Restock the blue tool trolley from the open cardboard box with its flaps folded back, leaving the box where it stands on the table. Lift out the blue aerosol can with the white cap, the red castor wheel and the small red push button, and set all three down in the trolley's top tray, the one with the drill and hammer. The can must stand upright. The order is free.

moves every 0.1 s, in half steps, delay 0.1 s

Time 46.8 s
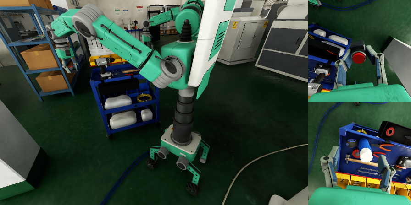C533 R489564580500600500406500466090e574494578 L369564458500600500440500420030e439500408

B509437426
B508441430
B508446436
B507451442
B507456448
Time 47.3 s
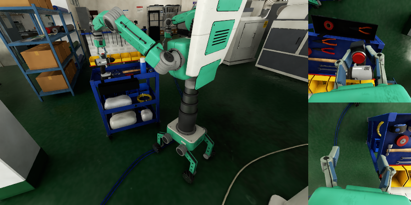C533 R542565621499600499400499491090e623494597 L395564534499600499421499439030e449500468

B506461454
B505467461
B504474469
B504481477
B503487484
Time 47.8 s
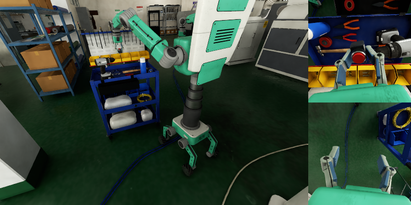C533 R578565638499600500400499507090e653493601 L419564575499600500413499452030e461500501

B501493492
R496496495
hold
hold
hold
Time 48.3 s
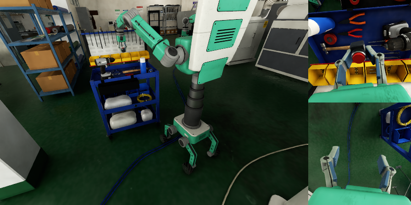C533 R584564640500600500400500510090e659493602 L424564582500600500411500454030e464500507

hold
hold
hold
hold
L509516509
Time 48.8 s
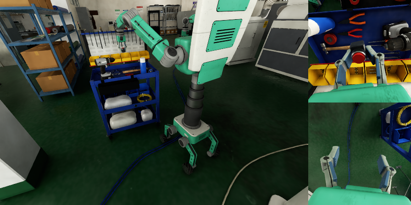C533 R584564640500600500400500510090e659494602 L424564582500600500411500454030e465500507

L515540522
L523566538500498500500
L527580547
L531590552
L530592550500498500500
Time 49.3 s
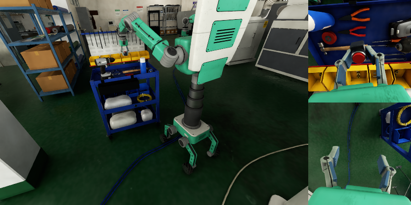C533 R584564640500600500400500510090e659494602 L427577589500600500412500453030e465505514

L529594546
L526598541502498499500
L520598533
L515598522503498501500
L511598513
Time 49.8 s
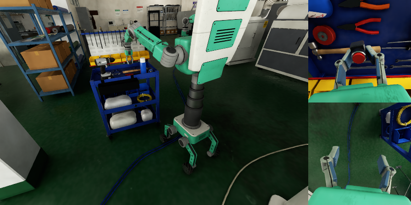C533 R584564640500600500400500510090e659494602 L433602601500600499412500452030e468521527

L505596506
L502580499
L501560497
L501540497
L501528497
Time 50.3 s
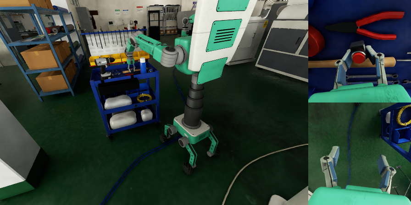C533 R584565640500600500400500510090e659494602 L435625603500600500413500451030e468535532

L501512497
hold
hold
L500498496500500500517
hold
hold
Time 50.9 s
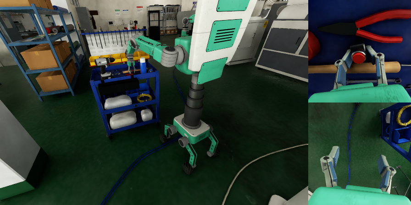C533 R584564640500600500400500510090e659494602 L435629603500600500413500451030e468537533

L501498497
hold
hold
L503486496
L501466497e496494495
L501438497
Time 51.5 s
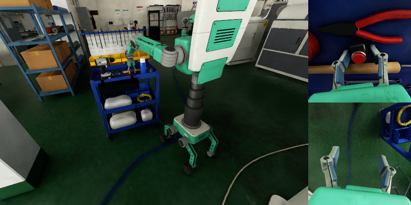C533 R584565640500600500400500510090e659494602 L435628603500600500413500451047e468537533

L501414497
L500400496500500500503
L500394496
L504394494500500500515
L506394490
